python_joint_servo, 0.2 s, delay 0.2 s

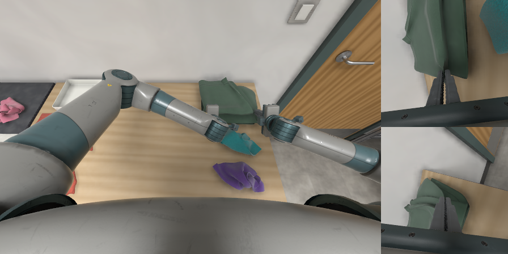R joints 24 60 -58 125 2 -65 159, 573 -337 871, 75 -5 -66, -66 -9 -75, 3. L joints 69 2 -113 105 17 -95 25, 574 -88 871, 75 0 -66, -66 0 -75, 5. Torso joints 801. Base. Head 0 60. Camera 122 -3 1509, 50 0 -87, 0 -100 0
right.servo_j([0.412, 1.038, -1.021, 2.185, 0.028, -1.136, 2.769])
right.gripper.move(0.003)
left.servo_j([1.196, 0.030, -1.967, 1.825, 0.305, -1.660, 0.440])
left.gripper.move(0.005)
torso.move(0.801)
base.move(0.000, 0.000, 0.000)
head.move(0.001, 1.045)

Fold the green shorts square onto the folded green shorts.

right.servo_j([0.261, 1.015, -0.917, 2.188, -0.056, -1.110, 2.751])
right.gripper.move(0.001)
left.servo_j([1.154, 0.014, -2.006, 1.827, 0.251, -1.693, 0.480])
